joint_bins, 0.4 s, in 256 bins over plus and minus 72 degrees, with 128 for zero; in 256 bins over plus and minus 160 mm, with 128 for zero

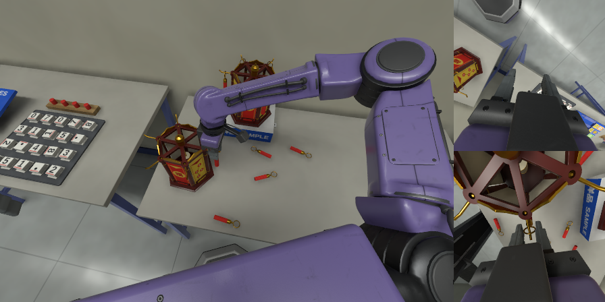R joints 111 27 63 106 -52 -82 34, 449 -59 191, 0 1 -100, 88 -48 -1, 26. L joints 93 104 107 128 -28 -134 -104, 330 420 323, 0 0 -100, 0 100 0, 56. Torso joints 812. Base. Head -14 57. Camera 118 -17 714, 52 -13 -84, -24 -97 0

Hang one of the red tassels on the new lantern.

127 126 128 126 128 128 128 64 128 128 128 128 128 128 128 151 128 128 128 128 128 128
